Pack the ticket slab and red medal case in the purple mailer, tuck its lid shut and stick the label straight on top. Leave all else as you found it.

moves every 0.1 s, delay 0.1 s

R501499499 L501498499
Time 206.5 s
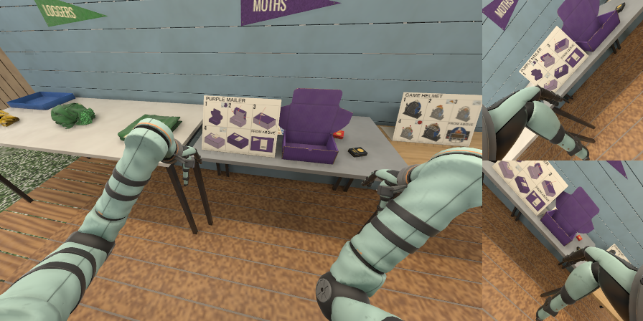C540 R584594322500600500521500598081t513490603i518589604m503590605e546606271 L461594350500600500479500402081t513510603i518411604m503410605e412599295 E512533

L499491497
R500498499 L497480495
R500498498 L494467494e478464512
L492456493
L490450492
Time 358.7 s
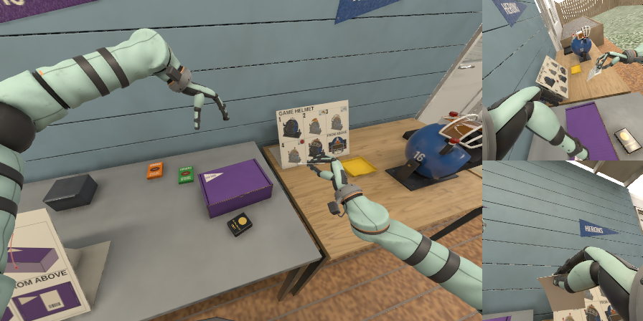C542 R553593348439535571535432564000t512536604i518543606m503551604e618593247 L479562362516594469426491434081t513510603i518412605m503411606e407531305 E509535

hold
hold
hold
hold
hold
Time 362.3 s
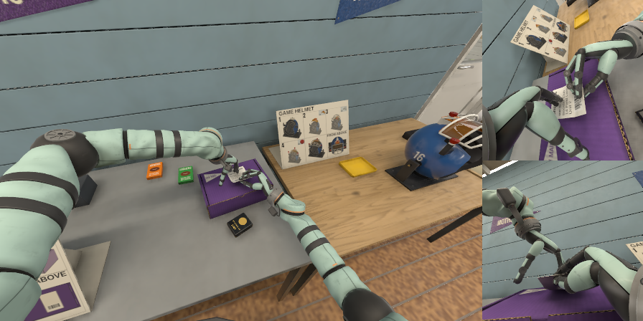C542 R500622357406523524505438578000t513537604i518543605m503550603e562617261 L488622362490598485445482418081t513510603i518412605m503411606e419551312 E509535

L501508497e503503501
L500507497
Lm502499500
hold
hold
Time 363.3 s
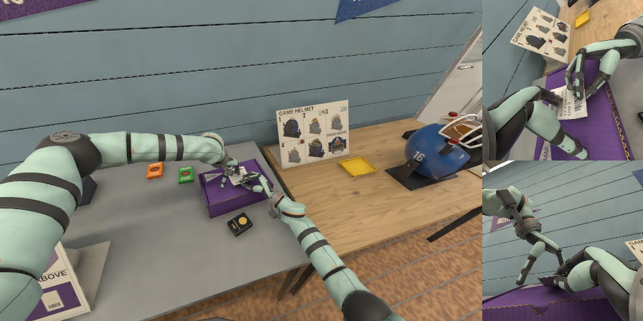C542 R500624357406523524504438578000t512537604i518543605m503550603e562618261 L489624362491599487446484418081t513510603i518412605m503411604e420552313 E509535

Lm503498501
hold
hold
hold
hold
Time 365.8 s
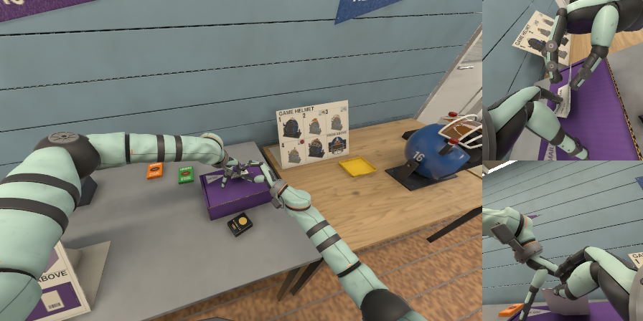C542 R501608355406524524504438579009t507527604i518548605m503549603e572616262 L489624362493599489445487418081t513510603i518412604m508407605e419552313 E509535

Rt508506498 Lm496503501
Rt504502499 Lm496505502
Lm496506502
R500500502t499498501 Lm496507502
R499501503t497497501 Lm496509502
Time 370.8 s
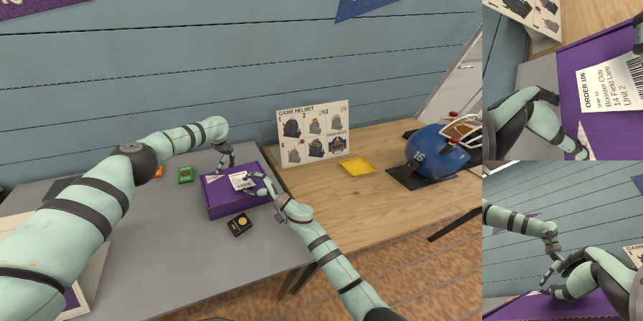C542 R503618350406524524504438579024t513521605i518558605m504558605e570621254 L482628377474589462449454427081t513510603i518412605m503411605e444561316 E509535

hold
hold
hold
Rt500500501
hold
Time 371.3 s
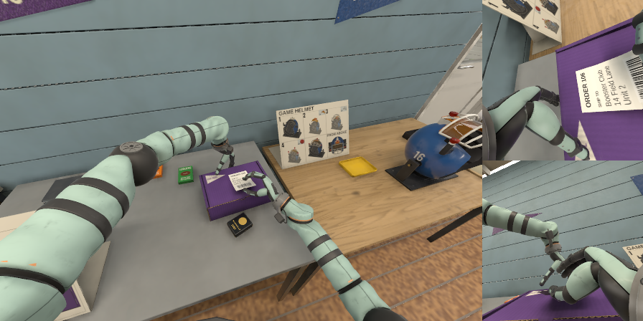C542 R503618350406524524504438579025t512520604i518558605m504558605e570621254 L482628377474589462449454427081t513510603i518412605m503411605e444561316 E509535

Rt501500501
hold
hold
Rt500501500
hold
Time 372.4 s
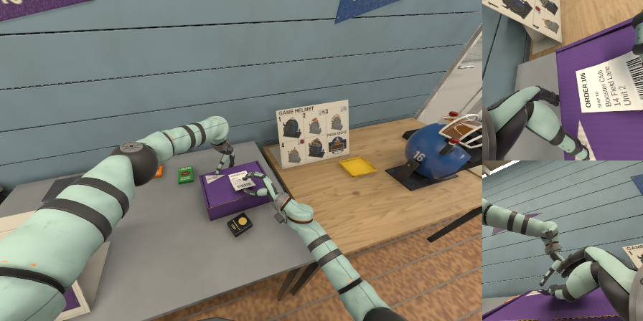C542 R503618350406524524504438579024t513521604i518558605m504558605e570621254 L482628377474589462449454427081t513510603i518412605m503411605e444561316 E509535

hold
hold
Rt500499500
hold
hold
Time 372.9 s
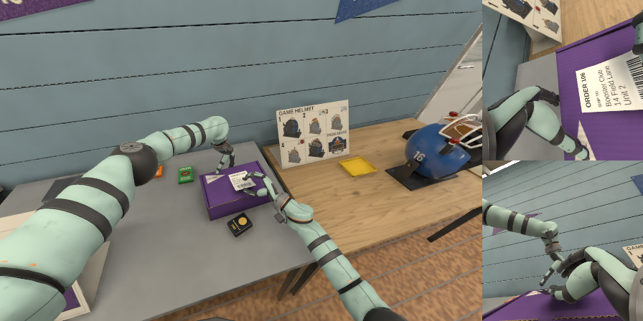C542 R503618350406524524504438579025t513521604i518558605m504558605e570621254 L482628377474589462449454427081t513510603i518412605m503411605e444561316 E509535

hold
Rt499500501
hold
hold
Rt500501500
hold
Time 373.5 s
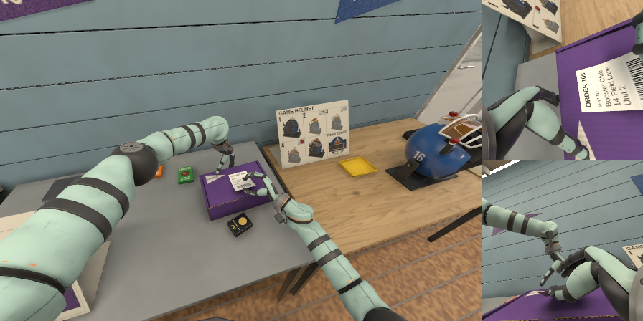C542 R503618350406524524504438579025t512520605i518558605m504558605e570621254 L482628377474589462449454427081t513510603i518412605m503411605e444561316 E509535

hold
hold
hold
Rt501500500
hold
hold
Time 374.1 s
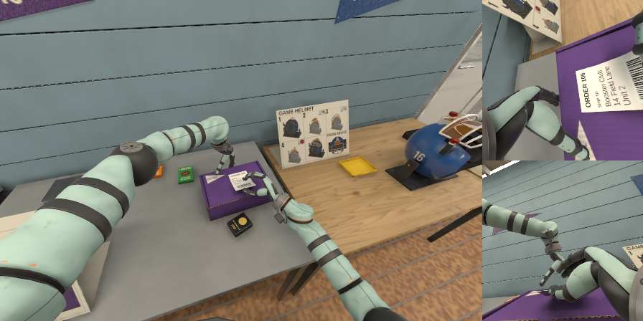C542 R503618350406524524504438579025t512521605i518558605m504558605e570621254 L482628377474589462449454427081t513510603i518412605m503411605e444561316 E509535

hold
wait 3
Rt500500499
hold
hold
hold
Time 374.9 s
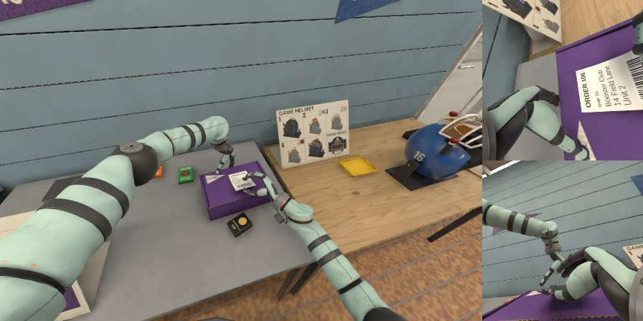C542 R503618350406524524504438579024t513521604i518558605m504558605e570621254 L482628377474589462449454427081t513510603i518412605m503411605e444561316 E509535

hold
hold
Rt499500501
hold
hold
hold
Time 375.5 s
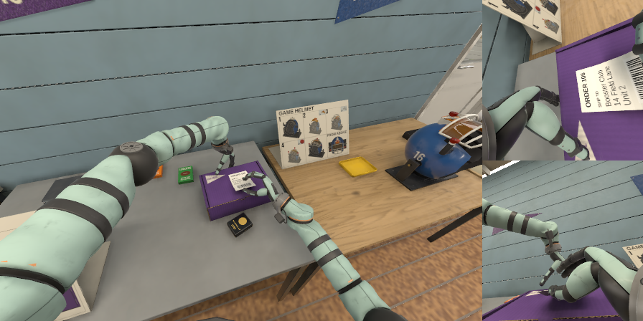C542 R503618350406524524504438579025t512521605i518558605m504558605e570621254 L482628377474589462449454427081t513510603i518412605m503411605e444561316 E509535

hold
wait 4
R500499500t501497500i500503500m500503501 L501491501502500499500
R500501502t501490499i500508500m500508500 L503482504503501499500
R500501503t501487499i500509500m500509500 L502475501502501499500
R501502503t500488499 L500472497502501499500
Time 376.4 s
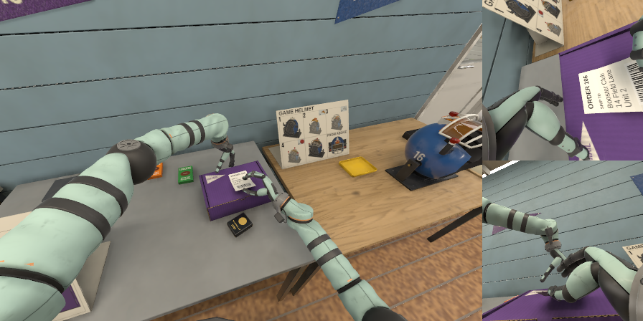C542 R503618350406524524504438579031t513517605i518561606m504561606e569620255 L482624379475590465448457426081t513510603i518412605m503411605e444559316 E509535

R501502502t500492499 L502481487505500497500e474482500
R500502502 L506492476508499494500
R500501502t500501501 L507499470510500493500
R500502502t500505501 L507503469510500492500
R501502503 L507503473508500493500
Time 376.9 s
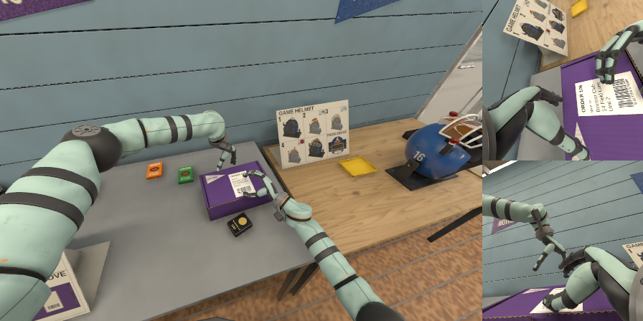C542 R503620352406524524504438579049t513506604i518567605m504567605e568620256 L485617371481595476445470422081t513510603i518412605m503411605e427550315 E509535

R501501503t500504500 L506502478506500495500
L504501487503500497500
hold
hold
R500499499
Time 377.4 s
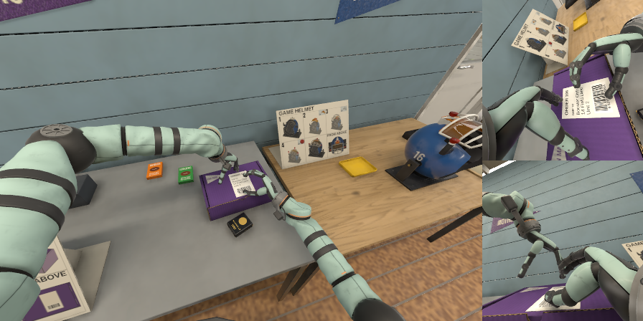C542 R503621354406524524504438579044t513511604i518567605m504567605e567619258 L488619362489598486443482420081t513510603i518412605m503411605e419548312 E509535

hold
L501499499
hold
L501498500
hold
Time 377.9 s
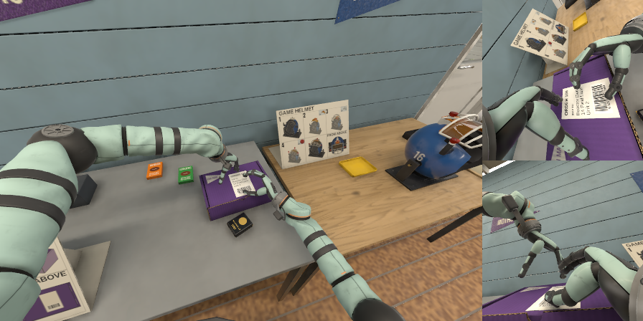C542 R503621354406524524504438579044t513511604i518567605m504567605e567619258 L488619362489598486443482420081t513510603i518412605m503411605e419548312 E509535

hold
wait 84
R501496499
R503486499
R507476500t500497500i500503500m500503500 L501499498
R519469502t500492500i500509500m500509500 L503503494
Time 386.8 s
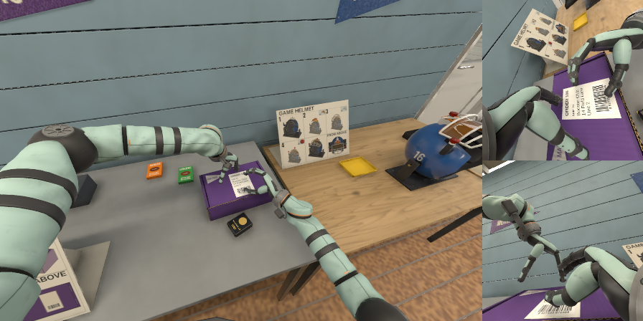C542 R504618354406524524504439579044t513511604i518567605m504568605e568619258 L488619363489598486443482420081t513510603i518412605m503411605e419548312 E509535

R533467503t500487500i500513500m500513500e529490505 L505507492500501499500
R542470504t500485500i500516499m500516500 L505508493
R547474505t500486499i500512499m500514500 L503508494
R549480506i500508499 L501508496
R549484506t500496499 L501506497
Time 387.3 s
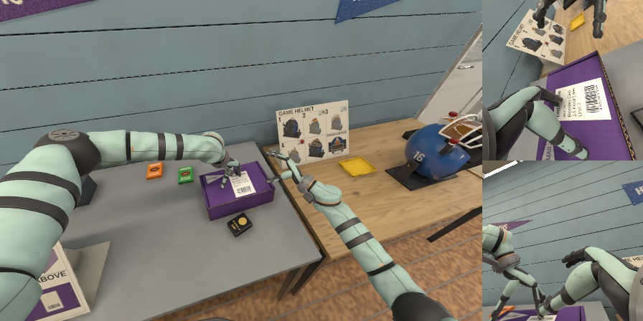C542 R525603357406524524504439579081t513492604i518587605m503587606e585613259 L490624360490598486442483420081t513510603i518412605m503411605e419551313 E509535

R540489505 L500505497500500500500
R529492504 Lm501499501
R515495503
R505498501 Lm502499501
hold
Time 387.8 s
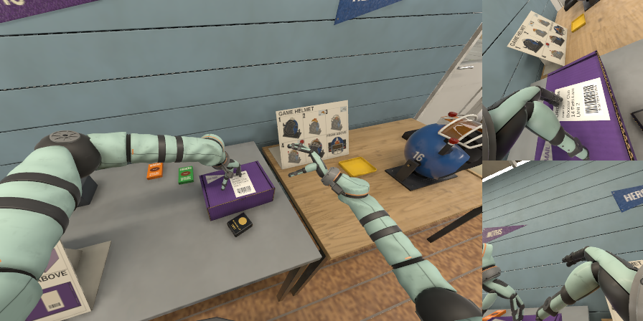C542 R541599360406524524504438579081t513490603i518588605m503589605e594608261 L490624360491599488442485420081t513510603i518412605m502411605e419552313 E509535

Lm502498501
hold
Lm502498502
R500499500
R500499501 Lm503498501
R499499501
Lm503497500
L500505498
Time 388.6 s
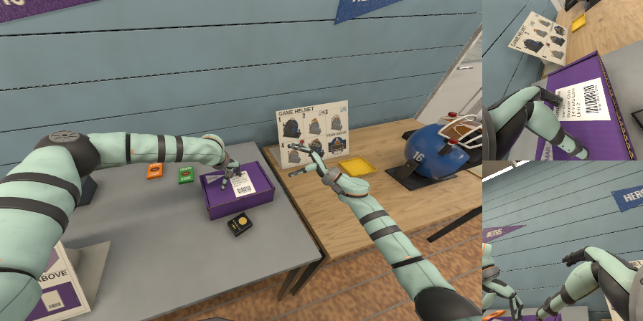C542 R541599360406524524504438579081t513490603i518588605m503589605e594608261 L490624361491599488443485419081t513510603i518412605m503411606e419552313 E509535

hold
L499505500
L498506503496500502500
L498507504495500503500m502496500
Lm501494500
R500500501 Lm500492500
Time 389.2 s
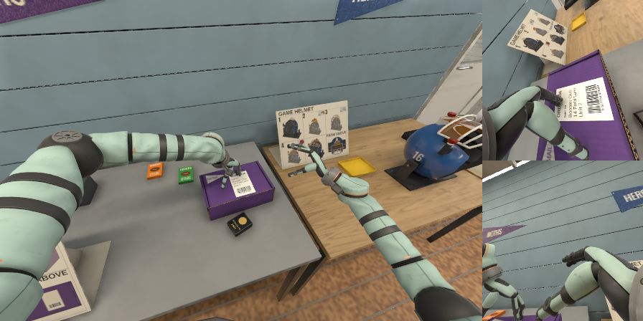C542 R541599360406524524504438579081t513490603i518588605m503589605e594608262 L489624362490599486443483420081t513510603i518412605m506414605e420552314 E509535

Lm500491500
L498507500497500501500m499490500
Lm499489500
L498507499
Lm498487499
Lm498487499
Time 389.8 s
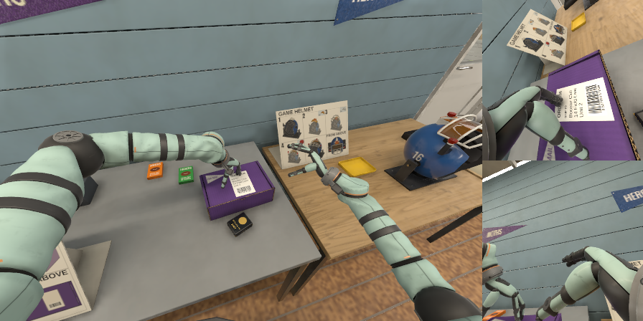C542 R541599360406524524504438579081t513490603i518588605m503589605e594608262 L490624362490599487443483420081t513510603i518412605m506414606e420552314 E509535

Lm497487498
Lm497486498
Lm496485498
hold
Lm496484497
hold
Lm496484497
Lm496484497
hold
L498508499m497485496
L499509495m497485496
L500509492
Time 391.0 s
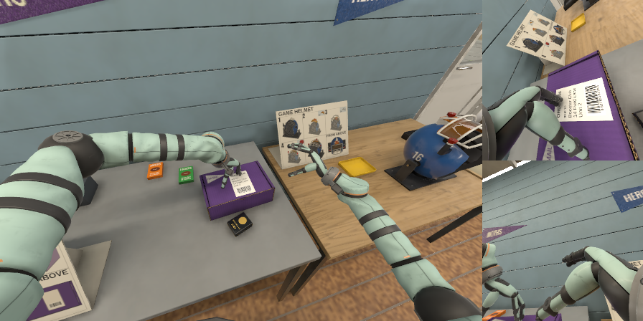C542 R541599361406524524504438579081t513490603i518588605m503589605e593608262 L490624362491599487442484420081t513510603i518412605m503410605e420552314 E509535

L500508491496500502500m499488497
L501508493m500491498
Lm501494500
L501507497m503497501
Lm504498501
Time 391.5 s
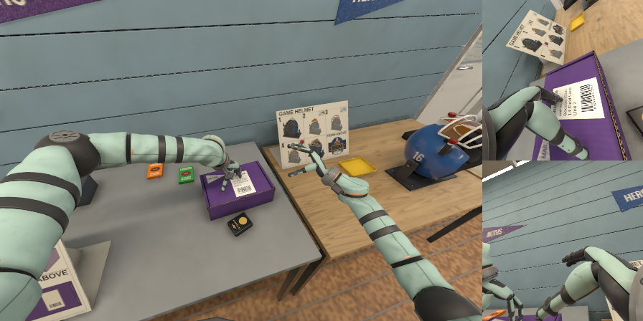C542 R541599360406524524504438579081t513490603i518588605m503589605e594608262 L490624359491599487443484419081t513511603i518412605m498402603e420552314 E509535

Lm505500502
L502508495m506502502
L504508490495501502500m507503502e508500503
L506508486m508505503
L506507484m509509504
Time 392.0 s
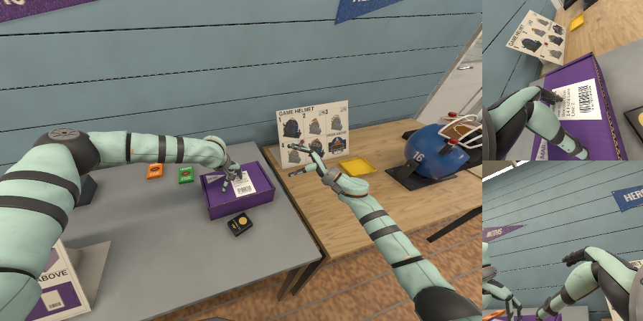C542 R541599360406524524504438579081t513490603i518588605m503589605e594608261 L491624357490599487443484419081t513511603i518412605m497400602e420550313 E509535

L505507486495502503500m510512505
Lm509516505
L500507494495501502500m509518505
Lm508521505
Lm507522504
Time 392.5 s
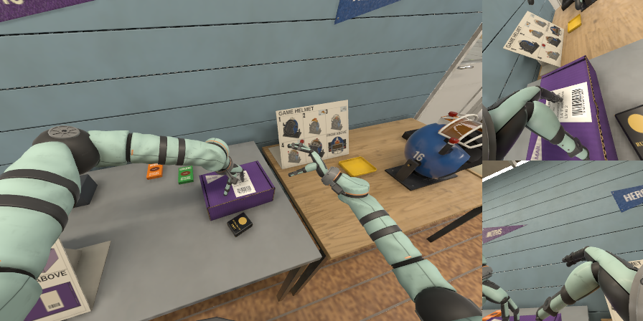C542 R541599360406524524504438579081t513490603i518588605m503589605e594608261 L492624354490599486443483419081t513511603i518412605m504400603e420549313 E509535

L500508493m505522504
L501508487m503522504
L502508483495501502500m501519503
L502508482m500516503
L502507482
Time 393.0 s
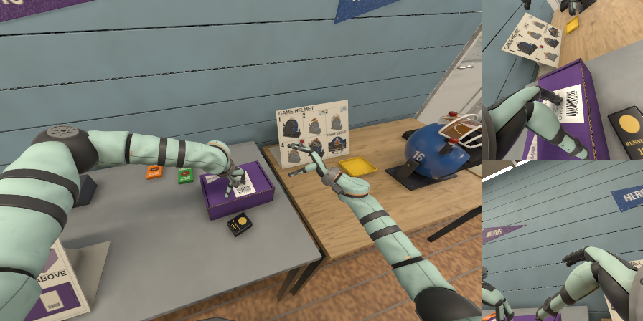C542 R541599360406524524504438579081t513490603i518588605m503589605e594608261 L494624350490598486443483420081t513510603i518412605m507415605e420549313 E509535

L502507482m500508502
L502507482m500504502
L503507482m501501502
L503506482496501501500m501498502
L503506483m500496502
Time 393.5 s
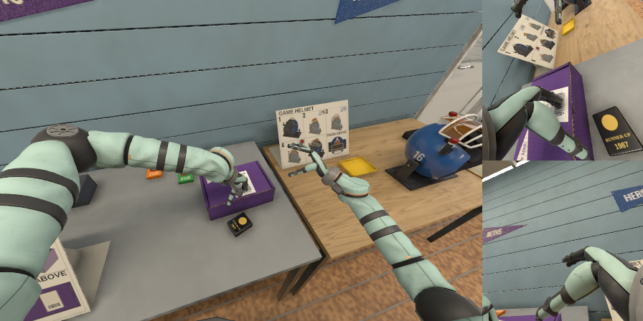C542 R541599360406524524504438579081t513490603i518588605m503589605e594608261 L496624342489598485443482420081t513510603i518412605m505421606e420549313 E509535

L502507486m500495502
Lm501494501
Lm503495501
Lm504494500
L500507496m504494500
Lm504493500
Lm505492500
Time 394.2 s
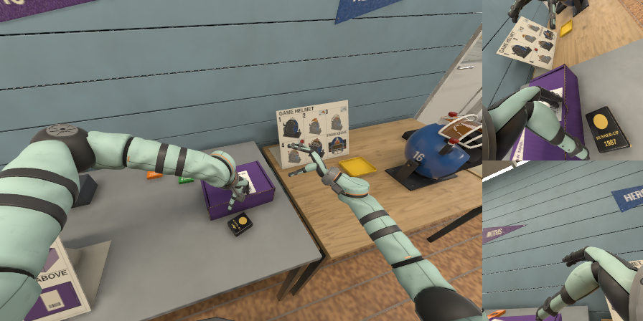C542 R541599360406524524504438579081t513490603i518588605m503589605e594608261 L497624339489598485443482420081t513510603i518412605m502415606e420548313 E509535

L500504497
L500497499m506491500
L495487503498500501500m505491499
L480475508
L465467510m498502500
L459466511m496505500
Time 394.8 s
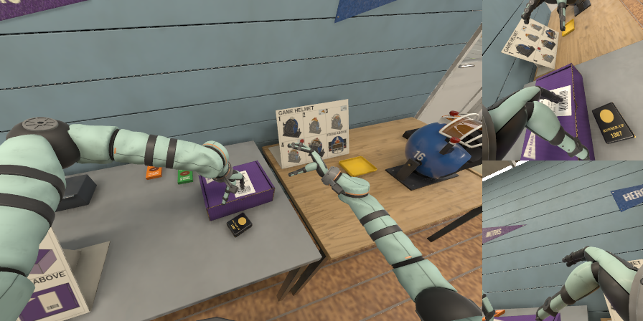C542 R541599359406524524504439579081t513490603i518588605m503589605e593608260 L490617340489598483443480420081t513510603i518412605m507405605e415544311 E509535

L460469512
L468476511
L478483508
L490491504
L498497500
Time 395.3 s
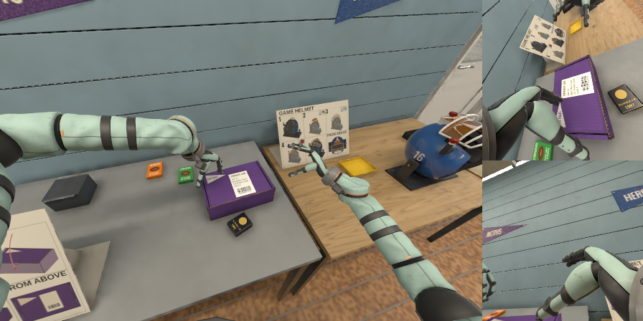C542 R541599360406524524504438579081t513490603i518588605m503589605e594608260 L474604347489598483443480421081t513511603i518412605m503410605e402536302 E509535

hold
hold
hold
hold
hold
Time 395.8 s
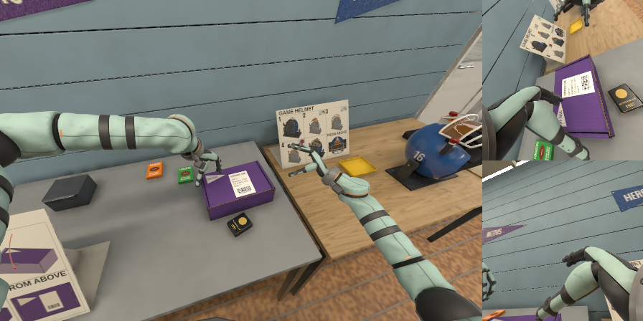C542 R541599359406524524504438579081t513490603i518588605m503589605e594608260 L473604347488598483443479421081t513511603i518412605m503410605e401536302 E509535

hold
L500499499
hold
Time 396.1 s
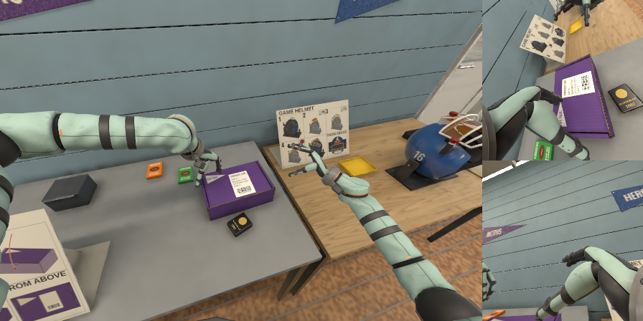C542 R541599359406524524504438579081t513490603i518588605m503589605e594608260 L473604347488598483443479421081t513511603i518412605m503410605e401536302 E509535

hold
hold
L500499499
done
